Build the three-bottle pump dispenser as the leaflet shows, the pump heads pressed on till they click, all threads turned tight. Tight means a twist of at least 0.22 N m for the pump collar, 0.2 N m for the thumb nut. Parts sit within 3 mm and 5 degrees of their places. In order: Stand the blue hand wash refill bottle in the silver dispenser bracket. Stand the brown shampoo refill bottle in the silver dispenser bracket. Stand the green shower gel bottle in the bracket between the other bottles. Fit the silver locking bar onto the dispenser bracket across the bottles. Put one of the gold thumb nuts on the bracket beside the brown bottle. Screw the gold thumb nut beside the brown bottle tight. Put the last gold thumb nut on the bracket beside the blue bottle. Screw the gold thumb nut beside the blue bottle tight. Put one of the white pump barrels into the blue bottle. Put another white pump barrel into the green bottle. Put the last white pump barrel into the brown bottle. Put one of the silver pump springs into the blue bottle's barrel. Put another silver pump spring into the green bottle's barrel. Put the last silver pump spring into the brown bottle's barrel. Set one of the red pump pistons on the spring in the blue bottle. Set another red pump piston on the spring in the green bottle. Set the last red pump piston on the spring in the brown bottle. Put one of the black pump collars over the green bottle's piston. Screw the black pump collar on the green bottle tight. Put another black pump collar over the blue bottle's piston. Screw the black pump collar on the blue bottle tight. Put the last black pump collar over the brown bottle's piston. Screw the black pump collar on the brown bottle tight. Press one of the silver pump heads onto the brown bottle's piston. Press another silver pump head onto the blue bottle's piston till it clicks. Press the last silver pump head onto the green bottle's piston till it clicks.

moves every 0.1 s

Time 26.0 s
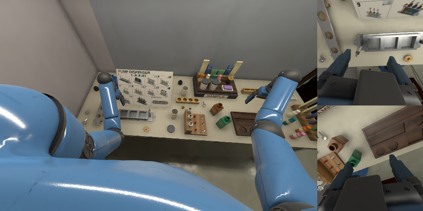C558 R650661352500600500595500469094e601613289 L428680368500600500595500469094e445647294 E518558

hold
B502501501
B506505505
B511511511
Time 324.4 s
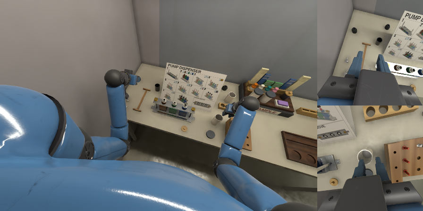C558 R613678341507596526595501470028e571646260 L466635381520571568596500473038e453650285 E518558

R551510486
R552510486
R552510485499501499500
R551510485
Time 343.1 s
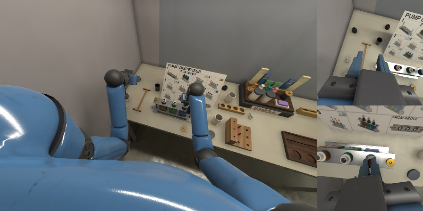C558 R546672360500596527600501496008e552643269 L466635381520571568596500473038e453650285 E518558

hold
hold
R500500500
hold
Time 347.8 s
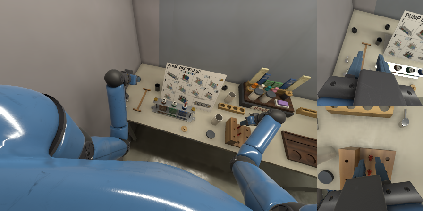C558 R644692333501597525600500495027e587641261 L466635381520571568596500473038e453650285 E518558

hold
hold
hold
R500512499
R500524499500501500500
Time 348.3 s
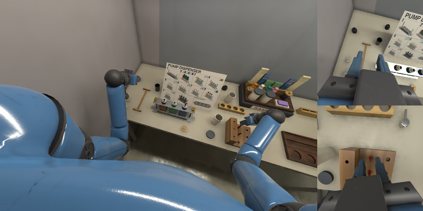C558 R644694333501597525600500495027e587641261 L466635381520571568596500473038e453650285 E518558

R500525499
R500520499
R500515499
R499511500501500500479
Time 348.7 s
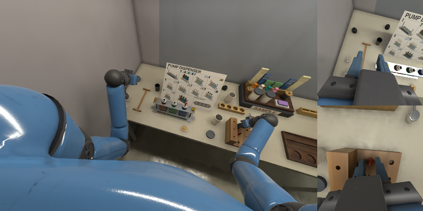C558 R644704332501597525600501494027e587641261 L466635381520571568596500473038e453650285 E518558

R500506500
R500503500
R500500500
hold
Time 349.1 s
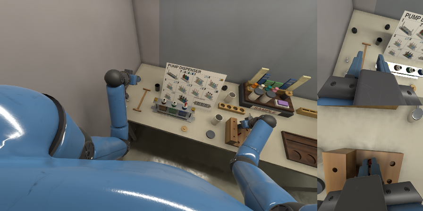C558 R644705333501597526600501494009e587641261 L466635381520571568596500473038e453650285 E518558

hold
hold
R500500500500500500497
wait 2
R500485500
R499469500
R496458501
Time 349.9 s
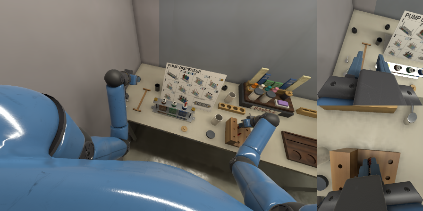C558 R644699333501596526600500494008e587641260 L466635381520571568596500473038e453650285 E518558

R491452502
R484450504
R477453506499500500500
R469459509
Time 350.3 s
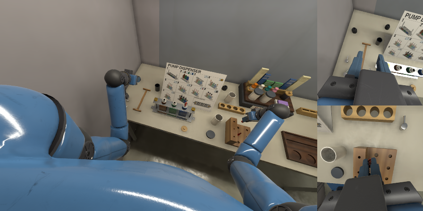C558 R637678334501597526600500494008e585642262 L466635381520571568596500473038e453650285 E518558

R462466511
R455474513
R451481514
R450486514
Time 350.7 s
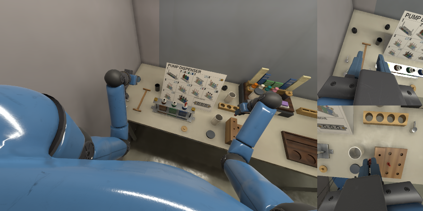C558 R621666339502597526600500494008e578643264 L466635381520571568596500473038e453650285 E518558

R449490514500499500500
R448492514
R449493514
R449493515
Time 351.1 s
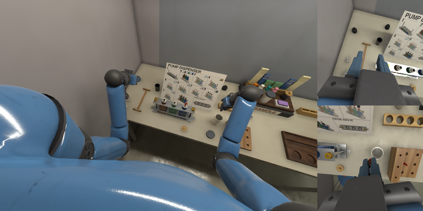C558 R596661346502597526600499495008e570644266 L466635381520571568596500473038e453650285 E518558

R449492515
R449492515
R449492514
R449492514
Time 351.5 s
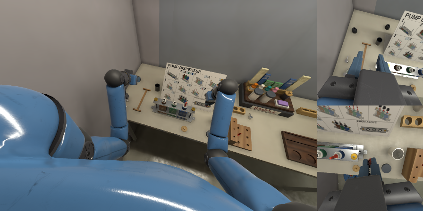C558 R573658353502597526600499495008e562643270 L466635381519571568596500473038e453650285 E518558

R449492514
R449493514
R448495514
R448498515
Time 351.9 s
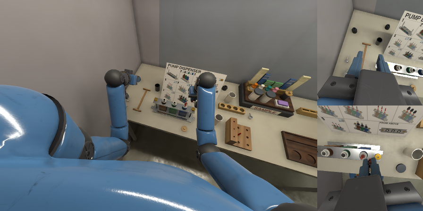C558 R550655359502597525600499495008e553640276 L466635381519571568596500473038e453650285 E518558

R450502514
R455510513
R462519511
R476521506
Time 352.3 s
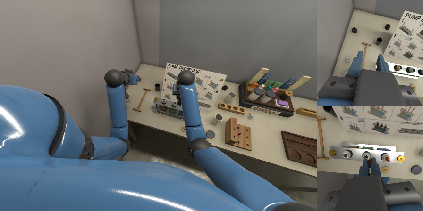C558 R530660365502597525600499495008e544637279 L466635381520571568596500473038e453650285 E518558

R490519502
R498512500
hold
hold
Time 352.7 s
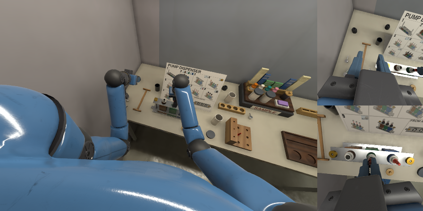C558 R527665366501597526600500495008e543638278 L466635381520571568596500473038e453650285 E518558

R500499500
hold
R501501500
R502503499
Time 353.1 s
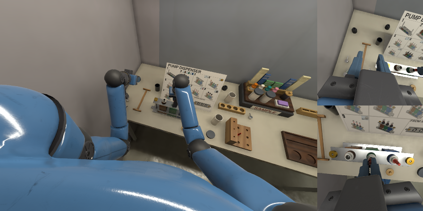C558 R528665366501597526600500495008e544638278 L466635381520571568596500473038e453650285 E518558

R501504499
R500504499
R500504499
R500504500
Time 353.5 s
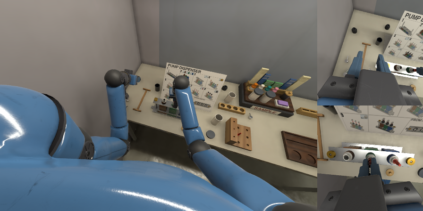C558 R528667365501597526600500495008e544638277 L466635381520571568596500473038e453650285 E518558

R500504500
R500505500
R500505499
R500505499
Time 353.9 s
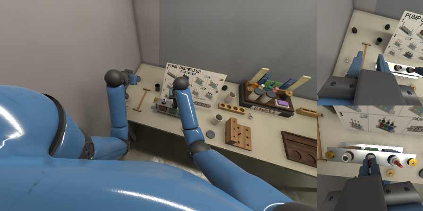C558 R528669365501597526600500495008e544639277 L466635381520571568596500473038e453650285 E518558

R500505500
R500507500
R500507500
R500508500
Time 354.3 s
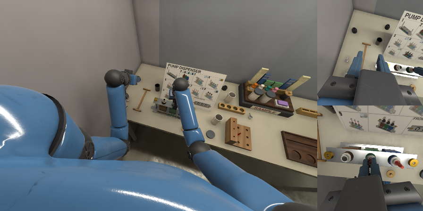C558 R528671366501597526600500495008e544639277 L466635382520571568596500473038e453650285 E518558

R500509500
R500510500
R500510500
R500510500
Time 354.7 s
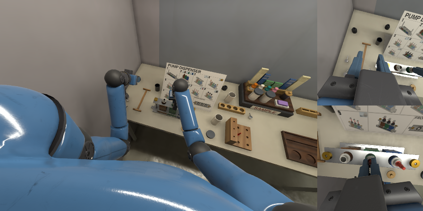C558 R528673366501596526600500495008e544639276 L466635382520571568596500473038e453650285 E518558

hold
hold
hold
R500501502500500500500
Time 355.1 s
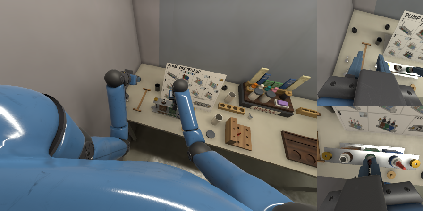C558 R528673366501596527600500495008e544639276 L466635382520571568596500473038e453650286 E518558

hold
hold
R500501500
hold
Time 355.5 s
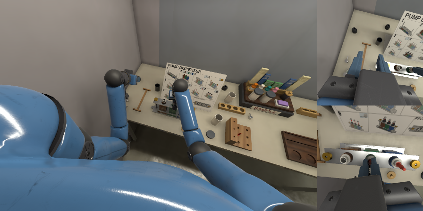C558 R528673366502596527600500495008e544639276 L466635381520571568596500473038e453650285 E518558

R500500500
hold
hold
hold
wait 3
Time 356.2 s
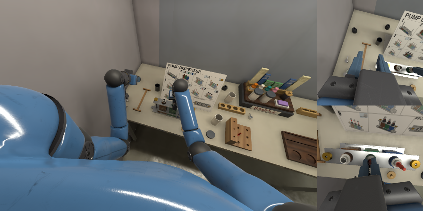C558 R528673366501596527600500495008e544639276 L466635381520571568596500473038e453650285 E518558

hold
R500500500500500500516
hold
hold
hold
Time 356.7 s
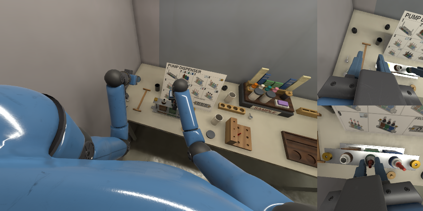C558 R528673366502596527600500495024e544639276 L466635381520571568596500473038e453650285 E518558

R500498500
R500487499
R502473498
R514469493499501500500
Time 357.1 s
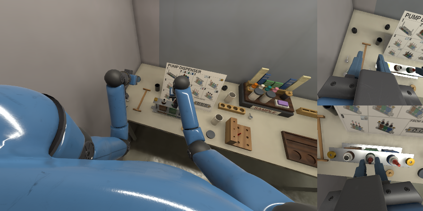C558 R529665365501596527600500495024e544639277 L466635381520571568596500473038e453650285 E518558

R531474486497502500503
R542485482497503501500
R548496480497503501500
R550503480498503501500
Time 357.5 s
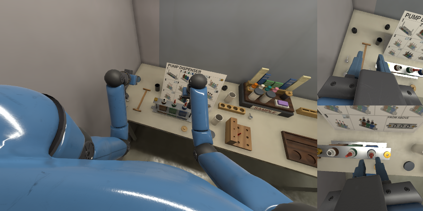C558 R548660357501597523600501491027e551641275 L466635381520571568596500473038e453650285 E518558

R549507481499503501500
R548508481500503500500
R548509481500503500500
R548509481499503500500
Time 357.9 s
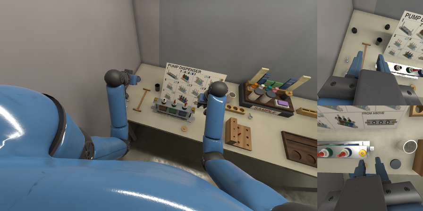C558 R569664349501597522599502486027e559645267 L466635381520571568596500473038e453650285 E518558

R548510480497503499500
R548510480496503499500
R548510481497503500500
R548509481497503500500
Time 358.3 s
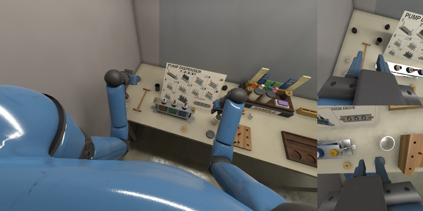C558 R590668340502598518598501482027e566646262 L466635381520571568596500473038e453650285 E518558

R548509480497504500500
R549509480497504499500
R549509480496503499500
R548510480495503500500
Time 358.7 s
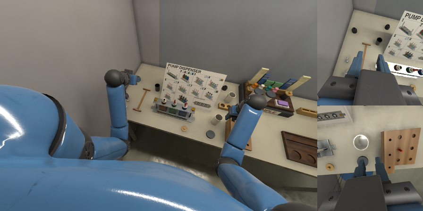C558 R612672331503599512597500477027e573646261 L466635381520571568596500473038e453650285 E518558

R547512480494503501500
R546516481494503502500
R545519481494503502500
R539524483495503501500
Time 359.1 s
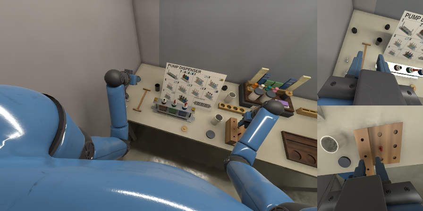C558 R632680323500600503596501472027e582643262 L466635381520571568596500473038e453650285 E518558

R531529487497503499500
R520528492498502499500
R509522496
R503512498499501499500
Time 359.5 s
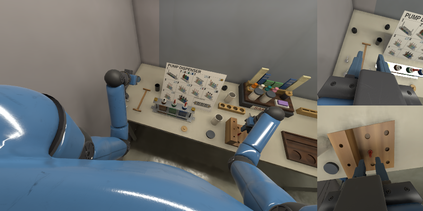C558 R640691320500600500595500470027e586641261 L466635381520571568596500473038e453650285 E518558

R500504499
hold
hold
R499513500501500500500
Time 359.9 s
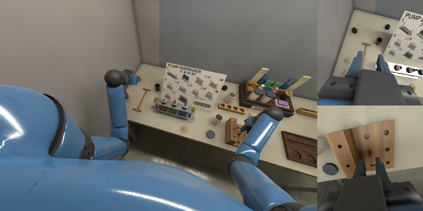C558 R640691319500600500595499470027e586641261 L466635381520571568596500473038e453650285 E518558

R499526499501501501500
R499527498
R500520500
R500515500
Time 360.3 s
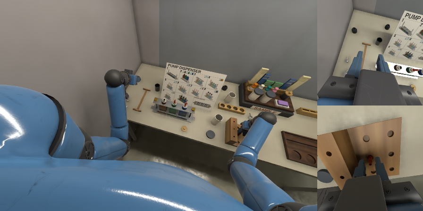C558 R640703319499600500595501469027e585642261 L466635381520571568596500473038e453650285 E518558

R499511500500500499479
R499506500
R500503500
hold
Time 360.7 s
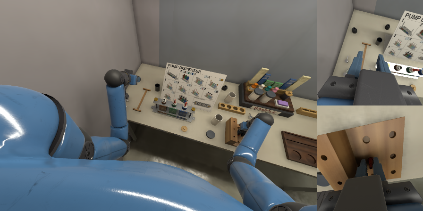C558 R640706319500600500595500469012e585642261 L466635381520571568596500473038e453650285 E518558

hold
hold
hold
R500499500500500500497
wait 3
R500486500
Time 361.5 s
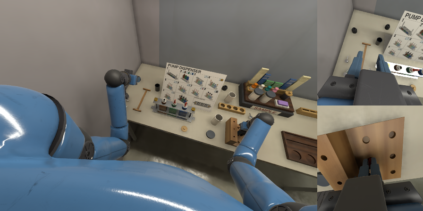C558 R640705319500600500595500469008e585642261 L466635381520571568596500473038e453650285 E518558

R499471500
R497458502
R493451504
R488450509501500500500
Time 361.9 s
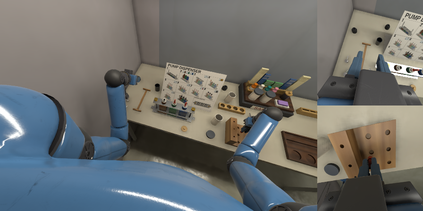C558 R638688320501600501595500469009e585642261 L466635381520571568596500473038e453650285 E518558

R482453514502500499500
R475460520505499497500
R469466525508500495500
R464474528508500496500
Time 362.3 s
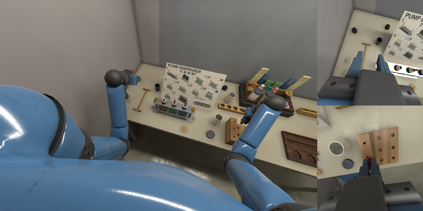C558 R628670329506599509595497469008e581642264 L466635381519571568596500473038e453650285 E518558

R460481530506500498500
R458487532505500499500
R458491532504500500500
R457493531503499502500
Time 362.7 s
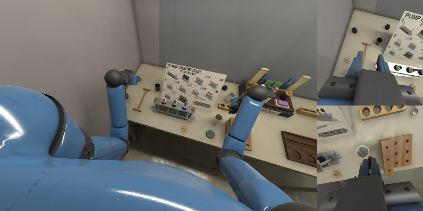C558 R610664342508598516595497469008e574642268 L466635381520571568596500473038e453650285 E518558

R456493529
R454493527501500502500
R453492525501500503500
R452493522
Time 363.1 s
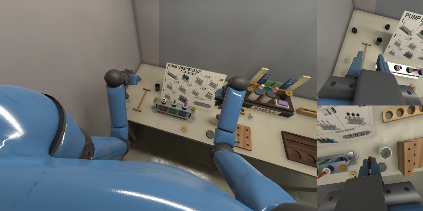C558 R589661355505598518595501469008e568639275 L466635381519571568596500473038e453650285 E518558

R452493521501499502500
R451493518501499503500
R450492516
R449493513500500502500
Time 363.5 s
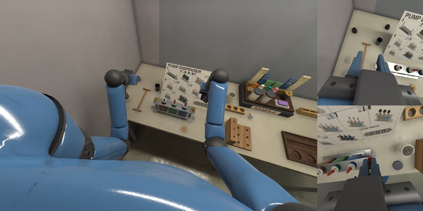C558 R570658362502598519595504470008e560636281 L466635381520571568596500473038e453650285 E518558

R448493511500500503500
R448492509499500503500
R447493508498499502500
R447494507498499502500
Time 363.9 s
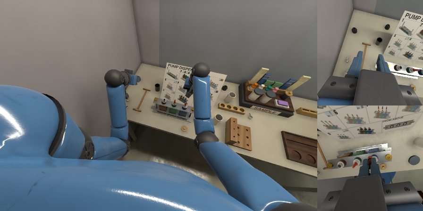C558 R544655368499599517595506470008e551633286 L466635381519571568596500473038e453650285 E518558

R447495506497500502500
R448499505494500501500
R449504504492500499500
R454512503492500499500
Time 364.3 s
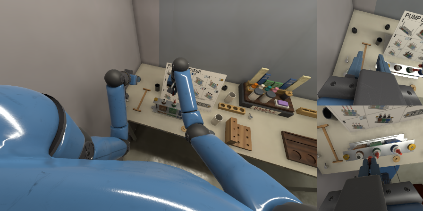C558 R521655370498600508595504470008e540625293 L466635381519571568596500473038e453650285 E518558

R462519503492499499500
R477521502495499499500
R490518500
R498511499
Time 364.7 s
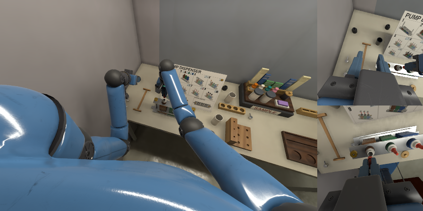C558 R510663371500600500595500470008e534620296 L466635381520571568596500473038e453650285 E518558

hold
R501500500
hold
hold
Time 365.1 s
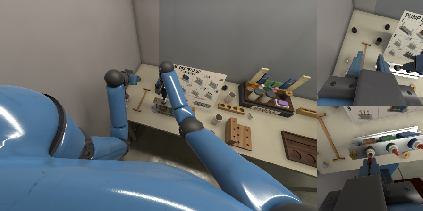C558 R510664371500600501595501470008e534620296 L466635381520571568596500473038e453650285 E518558

R501501501499501500500
R502503501498501500500
R501504500
R501505500
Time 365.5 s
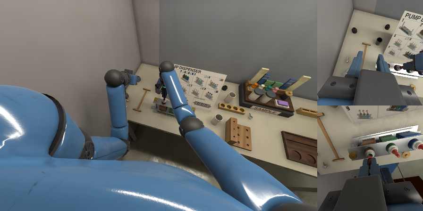C558 R510665371500600499595500469008e534619296 L466635381520571568596500473038e453650285 E518558

R500505500
R500504499
R500504499
R500505500
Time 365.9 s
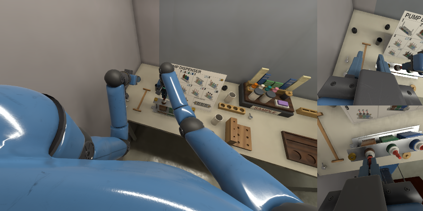C558 R510667371500600499595500469008e534620296 L466635381520571568596500473038e453650285 E518558

R500505500
R500504500
R500505500
R500505499
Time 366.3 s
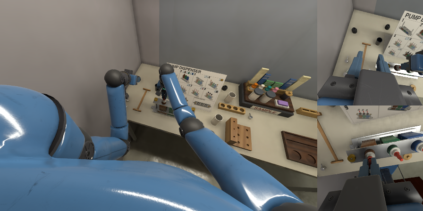C558 R510670371500600499595500469008e534620296 L466635381520571568596500473038e453650285 E518558

R500505499
R500506500
R500507500
R500507500
